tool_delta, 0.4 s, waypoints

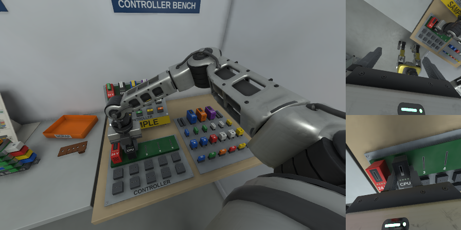R -176 431 317, 0 100 0, 95 0 30, 31. L -331 5 76, 0 100 0, 81 0 58, 110. Base. Head -36 38. Camera 477, 0 62 78, 100 0 0

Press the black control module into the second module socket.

R500500500500500500515 L500500500 B500500500
